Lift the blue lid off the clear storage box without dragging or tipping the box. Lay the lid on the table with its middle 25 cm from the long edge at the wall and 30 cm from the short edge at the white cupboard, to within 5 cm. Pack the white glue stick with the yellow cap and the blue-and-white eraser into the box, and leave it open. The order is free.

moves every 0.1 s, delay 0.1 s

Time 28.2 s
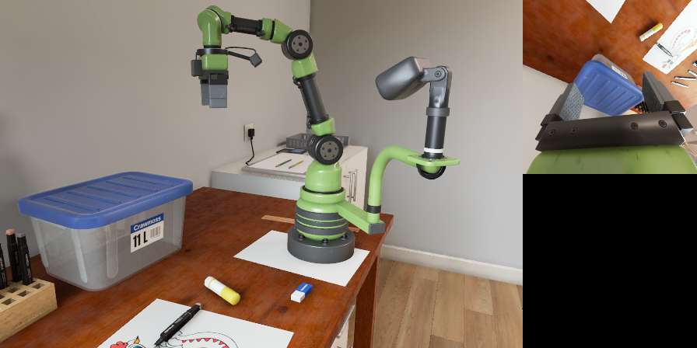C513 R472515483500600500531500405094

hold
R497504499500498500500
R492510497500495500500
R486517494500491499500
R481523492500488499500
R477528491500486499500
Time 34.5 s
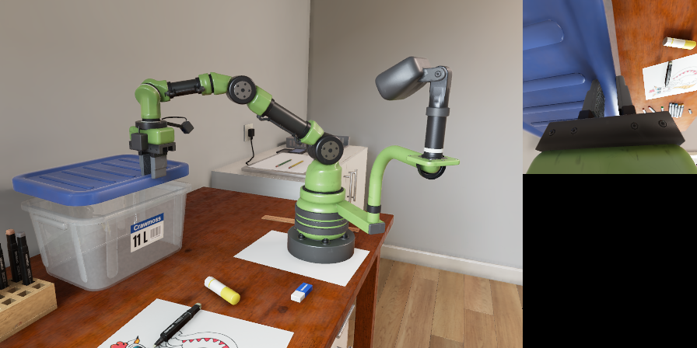C513 R438554472498600501587502450022

R513497522
R516497528500500500500
R519497533
R522497536
R524496539
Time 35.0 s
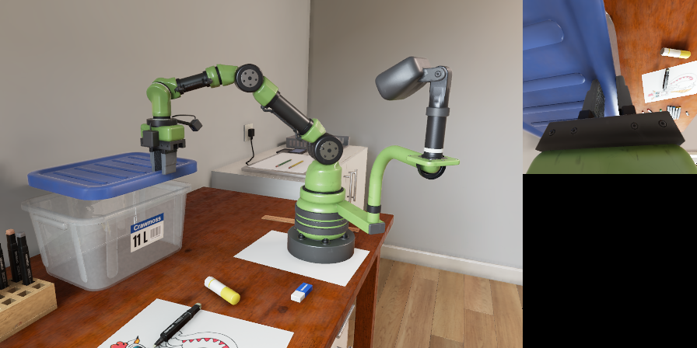C513 R442554480498600501587502450022

R525496541
R526497543
R527497544
R528497544
R528497545
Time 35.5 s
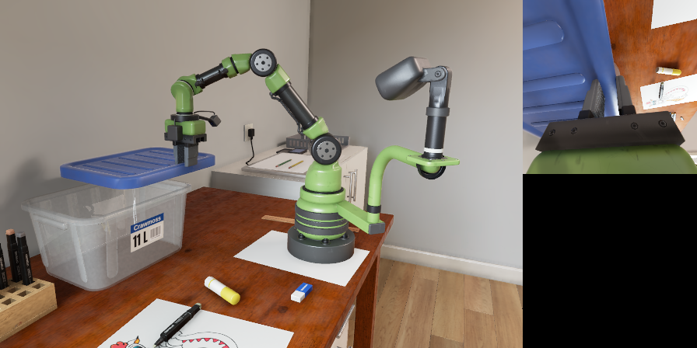C513 R453552498499600500587501450022

R528498545
R528498545
R529499545
R529499545
R528500545
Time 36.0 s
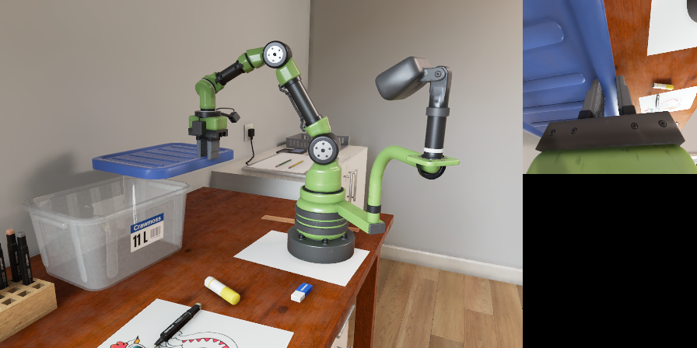C513 R464552515499600500587501450022

R528500544
R527502543500500501500
R527504541
R525507539500501501500
R524510537500501501500
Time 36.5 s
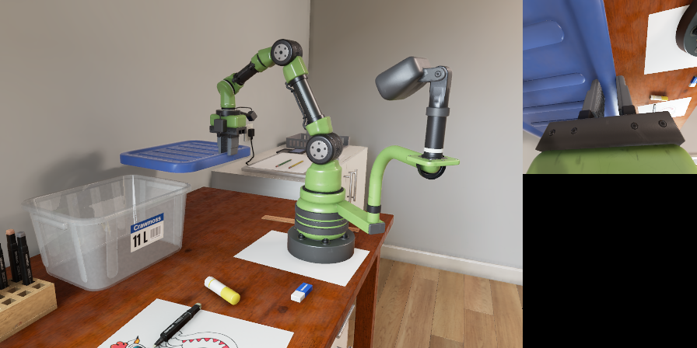C513 R476553535498600500587501450022

R522514534
R520519530
R516526524
R513532519
R510537513501500500500
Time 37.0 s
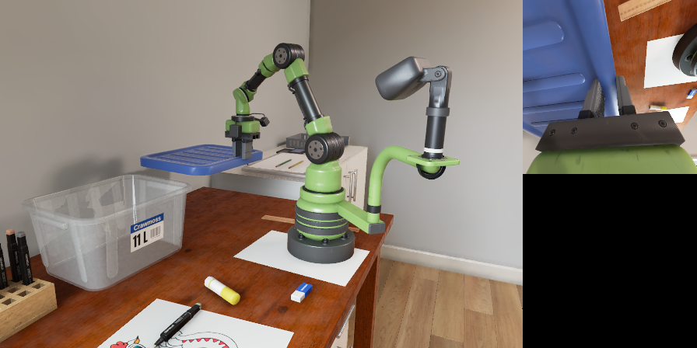C513 R485558547498600499586502449022

R507540509
R505542504501499500500
R503544501
R502545499
R501545498501500501500
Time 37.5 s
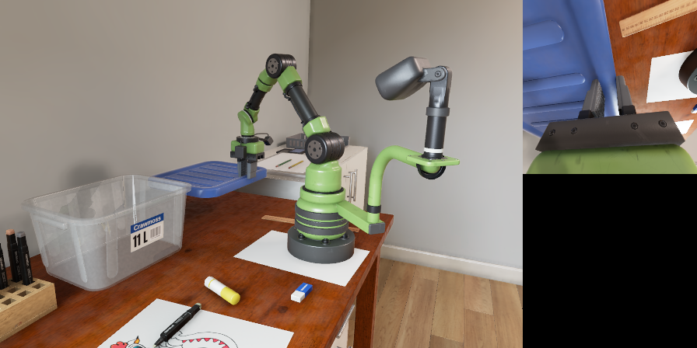C513 R488576552499600500586501450022

R500544497
R500542496
R499539496
R499535497
R499529498
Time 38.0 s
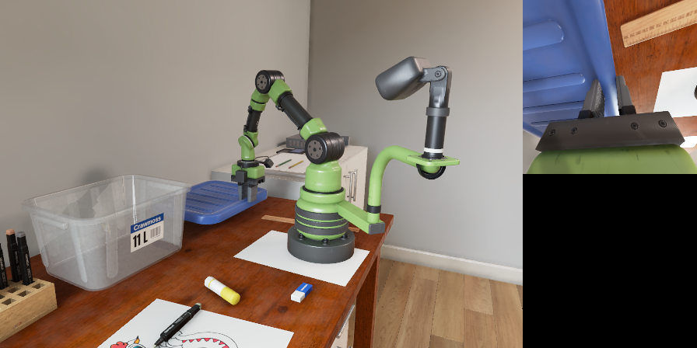C513 R489595551499600501586501450022

R499523499500500500500
R500516499
R500510500
R500505500
R499503501500500500515
